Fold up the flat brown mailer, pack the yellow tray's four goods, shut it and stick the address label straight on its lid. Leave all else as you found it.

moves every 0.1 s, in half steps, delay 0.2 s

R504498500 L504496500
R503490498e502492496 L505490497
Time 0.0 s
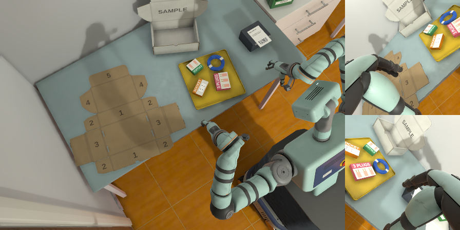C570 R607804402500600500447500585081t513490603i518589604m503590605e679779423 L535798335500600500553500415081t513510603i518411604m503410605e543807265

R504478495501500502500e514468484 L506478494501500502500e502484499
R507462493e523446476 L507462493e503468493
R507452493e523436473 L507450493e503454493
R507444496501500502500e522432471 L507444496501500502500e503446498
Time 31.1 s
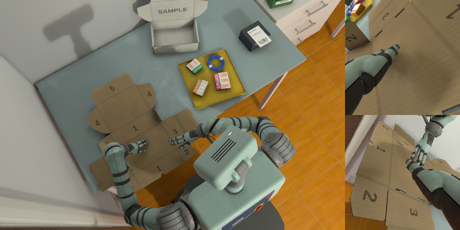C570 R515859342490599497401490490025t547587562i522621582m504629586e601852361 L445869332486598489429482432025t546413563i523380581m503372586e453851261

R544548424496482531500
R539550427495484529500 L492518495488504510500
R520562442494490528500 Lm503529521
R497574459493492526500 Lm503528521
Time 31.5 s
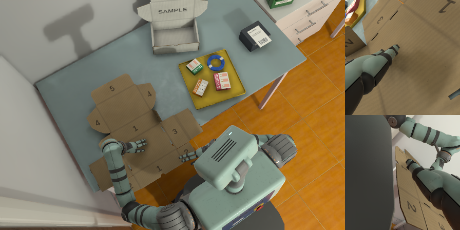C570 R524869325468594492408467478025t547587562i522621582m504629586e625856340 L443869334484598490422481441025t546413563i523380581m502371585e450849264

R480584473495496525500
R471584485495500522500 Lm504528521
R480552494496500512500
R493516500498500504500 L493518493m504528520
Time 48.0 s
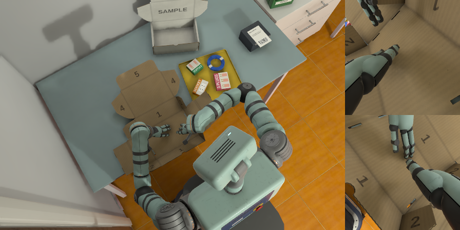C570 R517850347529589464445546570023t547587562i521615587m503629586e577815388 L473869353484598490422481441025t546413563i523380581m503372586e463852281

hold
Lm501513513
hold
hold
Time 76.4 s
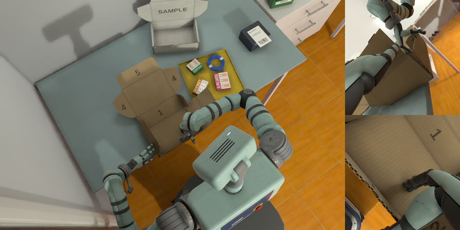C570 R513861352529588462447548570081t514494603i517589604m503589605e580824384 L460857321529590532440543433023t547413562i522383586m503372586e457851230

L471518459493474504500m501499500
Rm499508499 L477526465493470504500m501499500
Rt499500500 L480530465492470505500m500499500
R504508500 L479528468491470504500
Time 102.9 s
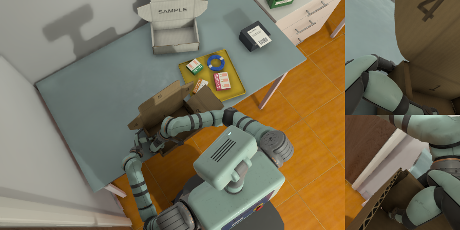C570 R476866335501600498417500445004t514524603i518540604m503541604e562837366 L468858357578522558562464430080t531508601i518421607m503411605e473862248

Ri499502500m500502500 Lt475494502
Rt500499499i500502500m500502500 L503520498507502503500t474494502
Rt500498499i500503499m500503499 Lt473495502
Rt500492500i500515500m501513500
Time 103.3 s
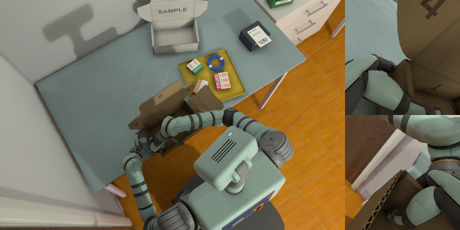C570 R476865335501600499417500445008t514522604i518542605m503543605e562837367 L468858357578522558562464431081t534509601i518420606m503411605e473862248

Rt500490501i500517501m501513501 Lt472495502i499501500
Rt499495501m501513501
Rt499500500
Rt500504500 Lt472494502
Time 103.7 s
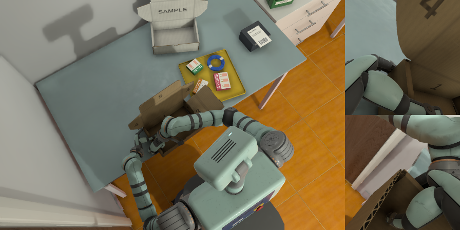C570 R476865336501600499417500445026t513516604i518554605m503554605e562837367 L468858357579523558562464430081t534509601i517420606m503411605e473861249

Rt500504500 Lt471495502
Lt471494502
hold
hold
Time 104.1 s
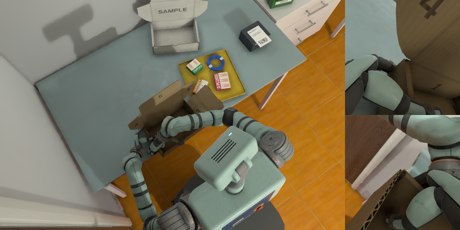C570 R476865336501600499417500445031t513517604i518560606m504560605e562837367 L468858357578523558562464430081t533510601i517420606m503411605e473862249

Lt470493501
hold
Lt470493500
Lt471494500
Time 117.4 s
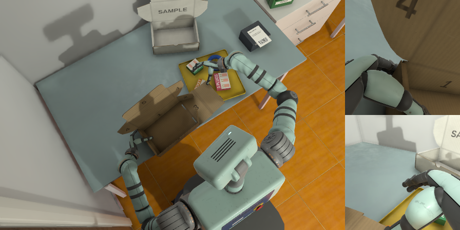C570 R529841419450573454433502575081t513489603i518589604m503589605e626821380 L461858356577522561564465431081t522513601i518411604m503411605e470861247

R488500415514508481500e500488504
R474504434512504482500e474502515
R464508447511500484500
R459508455509498485500
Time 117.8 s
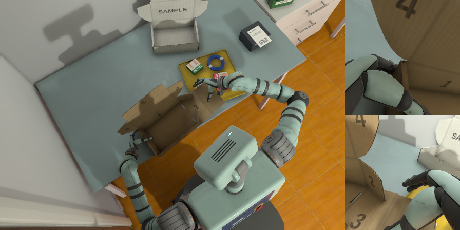C570 R529841398459585468441501580081t513489603i518589604m503589605e633817378 L461858355577522561564466431081t522512602i518411604m503411605e470861247

R461508458507500488500
R465508461504500495500
R468508461
R469510463502498499500
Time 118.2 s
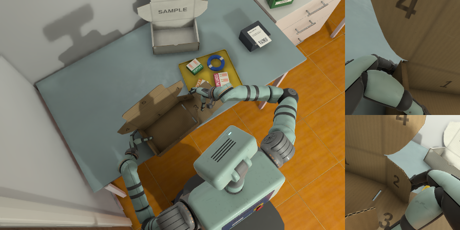C570 R522843388468592475441502581081t513489603i518589604m503589605e622820382 L461858356577522561564466431081t522512602i518411604m503411605e470861247

R466508465504500495500
R463508465505500492500
R459508467506500491500
R460510468506498491500t501500500
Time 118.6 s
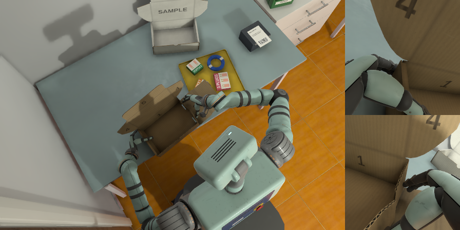C570 R515846380470593477441501581081t512489603i517589604m503589605e613824383 L461858355577522561564466431081t522512602i518411604m503411605e470861247

R463508472506498491500
R464506478505500492500t502501501
R468504495
R477502505t502500500
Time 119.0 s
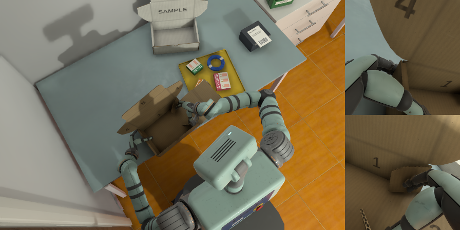C570 R507848374477595481441501580081t512490603i517589604m503589605e600826384 L461858355577522561564466431081t522512602i518411604m503411605e470861247

R497500495
R513498480
R522498471t500499499
R522498471
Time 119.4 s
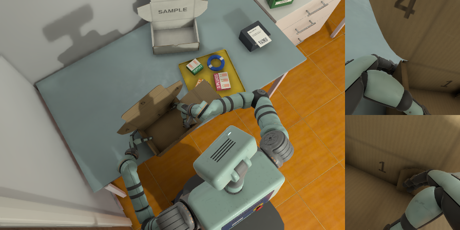C570 R502849373479596482441502581081t514491603i518589604m503589605e594827384 L461858355577522561564466431081t522512602i518411604m503411605e470861247

R512498482
R501496494t501498499
R488482508t501500500
R479464516t500501500
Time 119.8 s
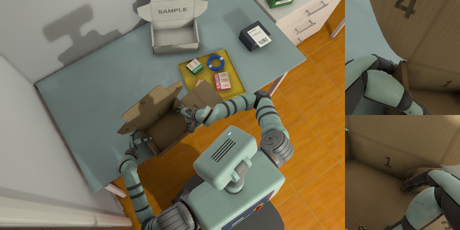C570 R506849368478596482441501581081t514492603i518589604m503589605e596828384 L461858355577522561564466431081t522512602i518411604m503411605e470861247

R479444511
R487430501t499502500
R505428508498500504500t500502500
R527436523495500508500t500499501
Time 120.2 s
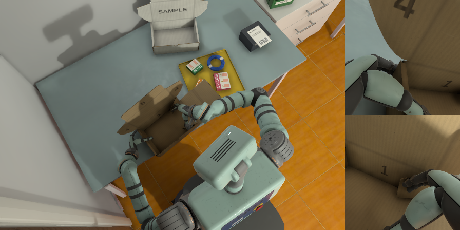C570 R502842370478596482441502581081t514493603i518589604m503589605e591823386 L461858355577522561564466431081t522512601i518411604m503411605e470861247

R553450545490500514500t499497501e576490503
R573460562488500518500t499497500e611504488
R582466568486500519500t500498499e622504478
R581468569486500519500e614502469
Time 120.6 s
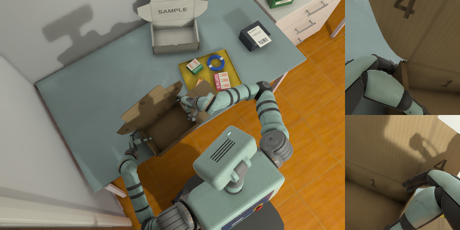C570 R508828375473594478441502581081t513492604i518589604m503589605e598816389 L461858355577521561564466431081t522512601i518411604m503411605e470861247

R567474578486498519500t500499500e588506467
R550482589486496516500e558508472
R535492599487494513500e525514484
R528498606489492512500e497514495
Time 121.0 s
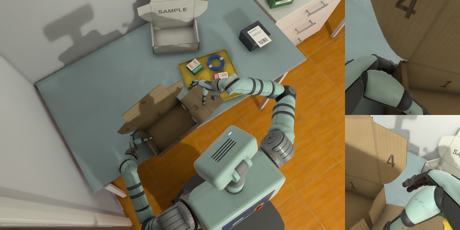C570 R524821391460586468440502580081t513490603i518589604m503589605e622817383 L461857355577522561564466431081t522512602i518411604m503411605e470861247

R522502607489492512500e479510504
R519502600488492510500e469504511
R512500559
R501500516498498501500
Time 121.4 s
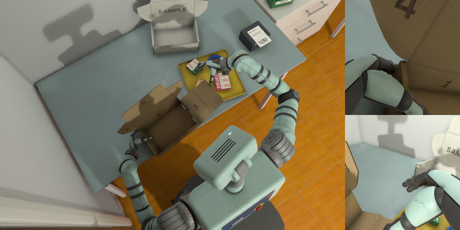C570 R531820413454577457435503576081t513489603i518589604m503589605e624819382 L461858356577522561564466431081t522512602i518411604m503411605e470861247

hold
hold
hold
hold
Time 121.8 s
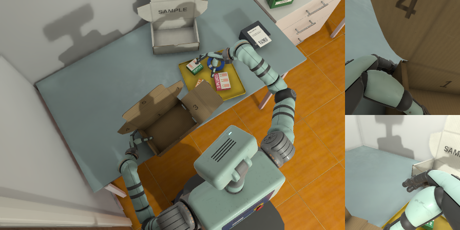C570 R533820421453574453433504574081t513489603i518589604m503589605e621819383 L461858356577522561564466431081t522512601i518411604m503411605e470861247

hold
R497498499
hold
hold
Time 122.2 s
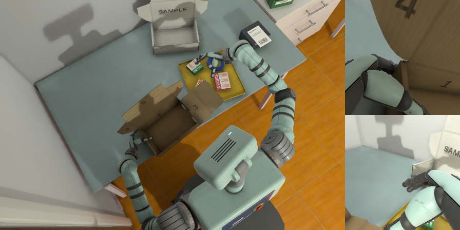C570 R533820421453575453433504574081t513489603i518589604m503589605e621819383 L461858356577522561564465431081t522512601i518411604m503411605e470861247

hold
R505520504489500509500
R511542510480500520500
R515550512475500524500
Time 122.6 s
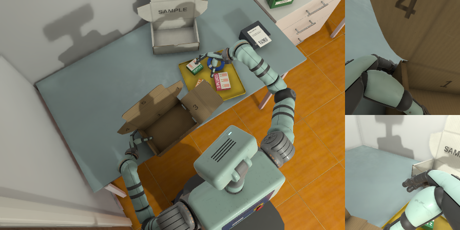C570 R533821421452574452433504574081t513489603i518589604m503589605e621819383 L461858356577522561564466431081t521512601i518411604m503411605e470861247

R515552512476500522500
R507560507480498517500
R501570502486498511500
R485570488493496504500
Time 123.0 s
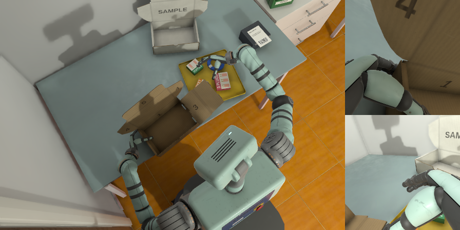C570 R536832423441555440432506573081t513489603i518589604m503589605e620829378 L461858356577522561564465431081t522512601i518411604m503411605e470861247

R469560477497492499500
R453542464499490498500
R444528458499490498500 L500508500
R453522464496490500500 L504508502
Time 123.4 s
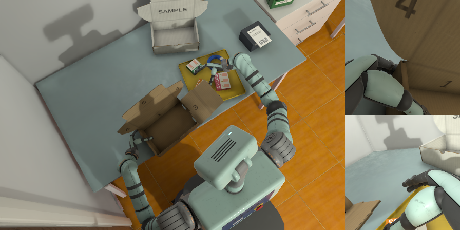C570 R531847420443549435428508569081t513489603i518589604m503589605e615836374 L461858356577522561564466431081t522512601i518411604m503411605e470861247

R465520475491492501500 L508508505
R471520478491492504500 L510508508
R473520480489492505500 L510508508e516508511
R473520480489492505500 L510508508e518508510
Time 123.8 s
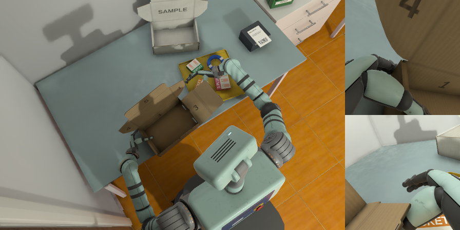C570 R522852413447546428423510563081t513489603i518589604m503589605e609839373 L462858356577522561564465431081t522512601i518411604m503411605e471861247

R473520480489494505500 L509508506e514506507
R471520478491494504500 L509508506e513504506
R471520478489492502500 L508508505e513504506
R471514478486492497500 L504508502
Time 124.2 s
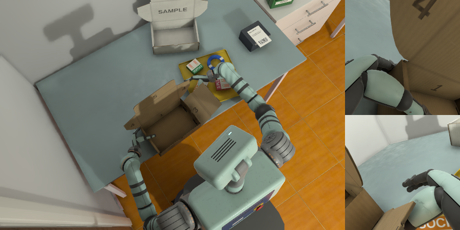C570 R516857408450537422419512558081t513489603i518589604m503589605e603842372 L465857358576522561564465432081t523512601i518411604m503411605e473862249

R469508477486490493500
R469506477484490489500t501501500
R471506478485492488500
R481502486491496494500t501502501
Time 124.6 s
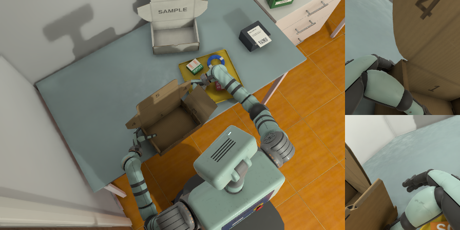C570 R510860403457530415416520550081t512488603i518589604m503589605e597842373 L465857358577522560564465431081t522512601i518411604m503411605e473862250

Rt502503501
Rt502503501
Rt500504501
hold
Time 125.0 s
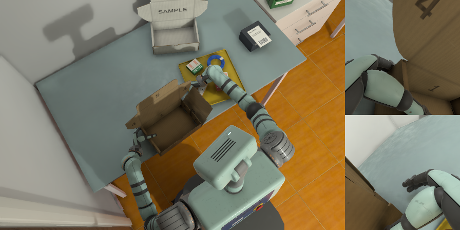C570 R507860401460526412415527546081t514488603i518589604m503589605e592841374 L465857359577522560564465431081t522512601i518411604m503411605e473862250

R499498498
Rt500503501
Rt500503501
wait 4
Li501500500
hold
Rt500503500
hold
Li499500500
Rt501503501
Rt501504501
Rt501505501
Rt501504501
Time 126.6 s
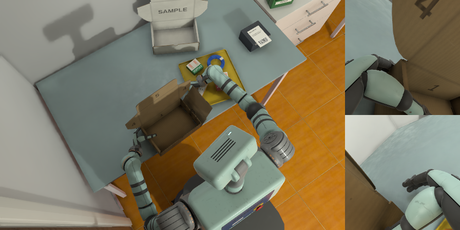C570 R507861401460526412415526546081t513491603i518589604m503589605e593841374 L465857359577522560564465431081t522512601i518410604m503411605e473862250

Rt501503500
Rt501502500
hold
Rt501501500
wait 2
Li501501500
R499496498499500498500
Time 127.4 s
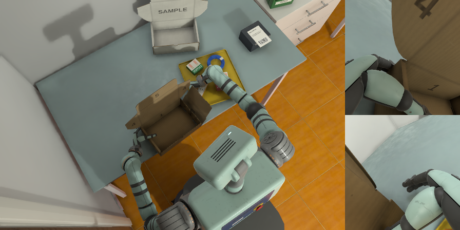C570 R507861401460526412415526546081t513493603i518589604m503589605e593841374 L465857359577522560564465431081t522512601i518410604m503411605e473862250

R495484489489504490500
R494470480477508484500 Li500499500
R501466473475514480500e528504496 Li499500500
R508468468478516481500t503500500e541506493 Li499500500
R514472467479516483500e546502494
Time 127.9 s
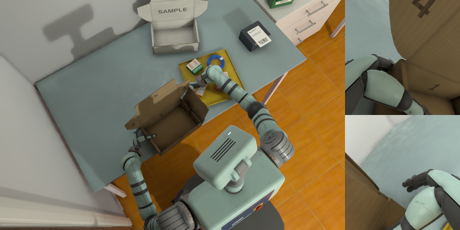C570 R506857399459521411419536546081t512494603i518589604m503589605e595840374 L465857358577522560564465431081t522512601i518411604m503411605e473862250

R517476468479516483500t503500500
R510482475487516487500
R504488483497516492500
R499492487503516493500t502500500
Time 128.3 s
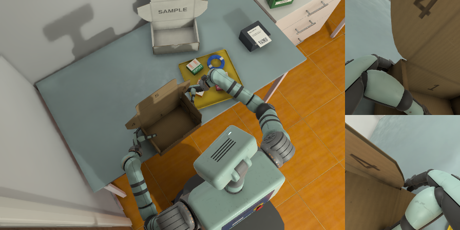C570 R509851392451514414431554548081t513494603i518589604m503590605e605841373 L466857359577522560564465431081t522512601i518411604m503411605e473862250

R496494486506516491500
R494496487508520490500
R493500485510522489500m500498500
R490502485510522489500t503500500
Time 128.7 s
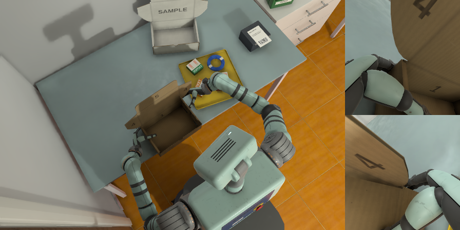C570 R509850390441518421441558557081t513494603i518589604m504591605e611841371 L465857358577522560564465431081t522512601i518411604m503411605e473862250

R490504488509520492500m500498500
R491508489510516493500m500498501
R491508489510516493500
R492510491508514497500
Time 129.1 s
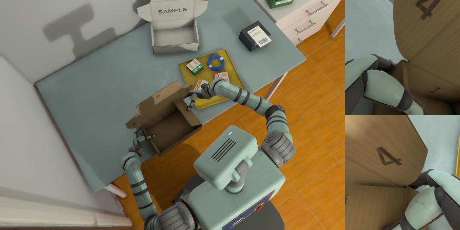C570 R508850388431527432455557569081t514493603i518589604m504590605e615841370 L466857358577522560564465431081t522512601i518411604m503411605e473862250

R493512493507512503500
R496514493505512508500t499501500
R497514495505512511500
R498514497503512512500m499500500
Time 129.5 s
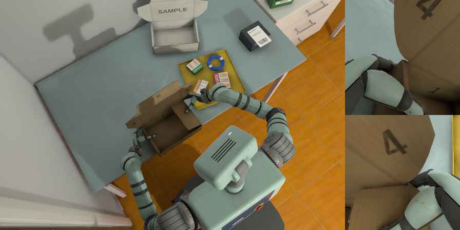C570 R507853386425531441463554576081t516493603i518589604m504589606e615843367 L466857358577522560564465431081t522512601i518411604m503411605e473862250

R499514498502512511500t497501501
R497512499500512512500t496501501
R498512501498510511500t495501500m500501500
R497510499498510508500t495502500
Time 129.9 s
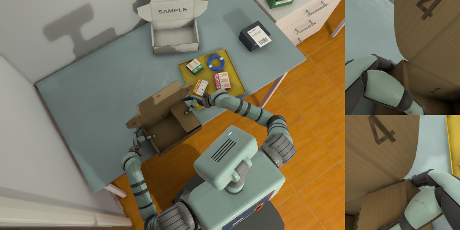C570 R506855386418525448465549580081t517493603i518589604m503589606e617849360 L466857358577522560564465431081t522512601i518411604m503411605e473862250

R494510499500510504500t494502500
R492508498503508501500
R491508497505508497500t494503500
Rt493503500
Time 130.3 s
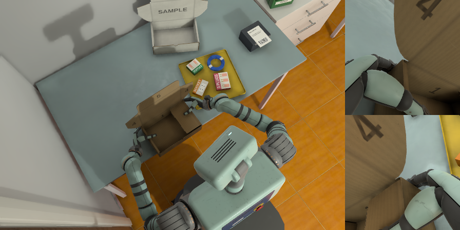C570 R506856386413518454467548581081t516492602i518589604m503590606e616852354 L466857358577522560564465431081t522512601i518411604m503411605e473862250

hold
Rt493502500
hold
R494506499503502501500
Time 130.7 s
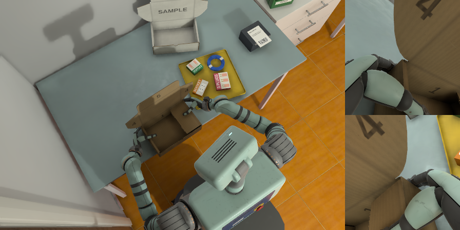C570 R505857386412520457470548583081t515493602i518589604m503590606e615854353 L466857358577522560564465431081t522512601i518411604m503411605e473862250

hold
Rt493502500
hold
hold
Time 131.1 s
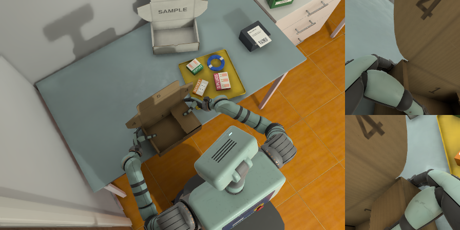C570 R505857386412520457470548583081t514492603i518589604m503590606e615854353 L466857358577522560564465431081t522512601i518411604m503411605e473862250

Rt493503500
hold
hold
hold
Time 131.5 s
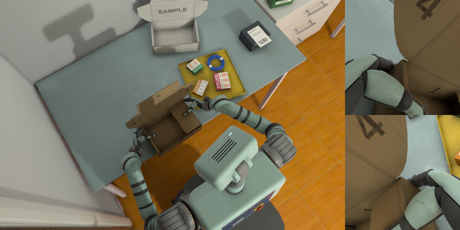C570 R505857386412520457470548583081t513492603i518589604m503590606e615854353 L466857358577522560564465431081t522512601i518411604m503411605e473862250

hold
Rt494502500
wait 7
Rt495502500
hold
hold
hold
hold
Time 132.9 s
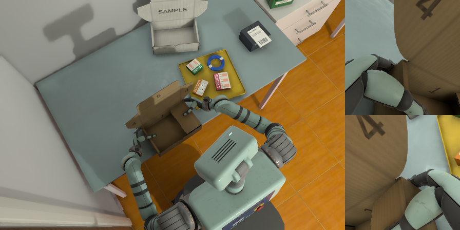C570 R505857386412520457471548583081t513492603i518589604m503590606e615854353 L466857358577522560564465431081t522512601i518411604m503411605e473862250

hold
hold
hold
hold
hold
hold
hold
hold
hold
hold
hold
hold
hold
Rt496502500
hold
hold
hold
hold
Rt495502500
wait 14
L502488492503502501500
L500470481500504500500
L483472478494494494500t492497500
L467480474488482489500t499501501
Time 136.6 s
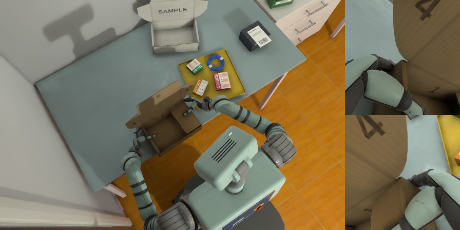C570 R505857386412520457471548583081t513493603i518589604m503590606e615854353 L466856358577522560563465431081t518509602i518411604m503411605e473862249

L463488472486482490500t504504500
Rt494502499 L469490470490490495500t502504500
L486488464500504507500t500502500
L501486457508518519500e490490466
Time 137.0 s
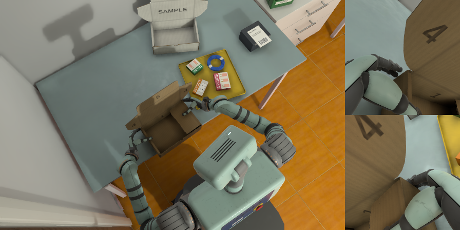C570 R505857386412520458471547583081t514493603i518589604m503590606e615854353 L460852352573522565567456440081t513508603i517411604m503411605e469860245

Rt495502500 L507484455512526523500t498500500e487488465
L509482456512528523500t500501500e483486466
R499506498t495502500 L513472468512528523500
L517464482510528522500
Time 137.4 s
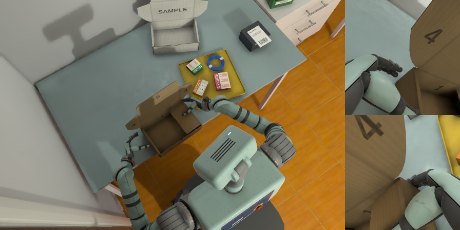C570 R505857386412520458471547583081t514493602i518589604m503590606e615854353 L459850344576528558565466432081t513510603i517411604m503411605e466858238

L521456496508528523500
Rt495501500 L525454503508528523500t500497501i500507501m500504500
L526466507510530522500t500491501i500512501m500509500
Rt496501500 L527484509510530522500t500488501i500515501m500513500e479492530
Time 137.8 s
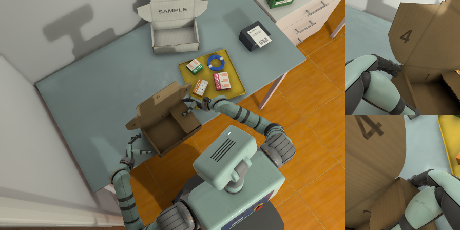C570 R505857386412520457471548583081t514493602i518589604m503590606e615854353 L463843339581539544553482417081t513511603i517411604m503411605e459854235

L526494511508528523500t500489500i500506500m500512500e487498532
L526498511508528523500t500495500i500505500m500506500
L528498510508528523500t500495500m500504500
Rt495502500 L528500510508528523500t500491500i500506500m500503500
